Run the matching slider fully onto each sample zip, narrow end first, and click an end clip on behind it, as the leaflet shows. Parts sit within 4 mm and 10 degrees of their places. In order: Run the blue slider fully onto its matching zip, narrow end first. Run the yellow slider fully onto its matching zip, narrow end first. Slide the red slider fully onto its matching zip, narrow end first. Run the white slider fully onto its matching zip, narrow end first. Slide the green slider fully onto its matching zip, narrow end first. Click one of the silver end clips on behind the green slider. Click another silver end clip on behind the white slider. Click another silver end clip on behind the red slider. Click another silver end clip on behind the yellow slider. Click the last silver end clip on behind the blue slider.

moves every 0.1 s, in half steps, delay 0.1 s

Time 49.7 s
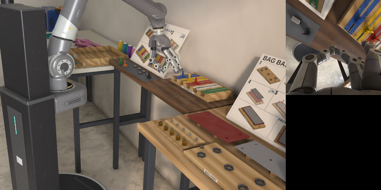C522 R531617643515599493589484457000t500490674i530595676m500509678r470598676e438510610

R552500417498434498500
R554500417498438498500
R554502415500442498500
R555504413500446498500
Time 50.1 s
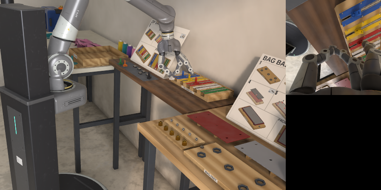C522 R543617625518598501598482505000t500490674i530595676m500509678r470598676e441509603

R557512410501448496500t500517492m500464478r500499500
R559520420501454496500
R559526453500468498500
R554524487500482500500m500465478r500498501
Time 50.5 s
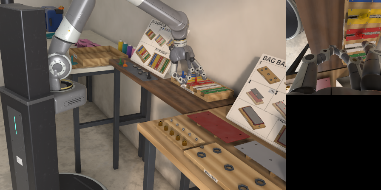C522 R556620607518598508590480539000t500490674i530595676m500508678r470596676e451512597

R542514506
R527504510
R514498509
R509498506500500498500
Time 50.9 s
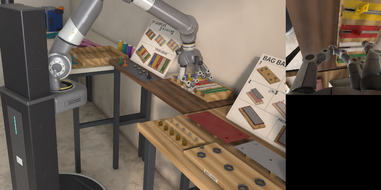C522 R564623608517598509588481544000t500490674i530595676m500508678r470595677e460517597

R505500503
hold
hold
hold
hold
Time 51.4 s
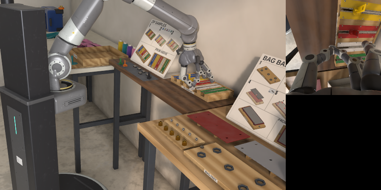C522 R565623608518598509588480544000t500490674i530595676m500508678r470595677e461518597

R504500501
R508498502500500498500
R510498502
R509498504
R509500506
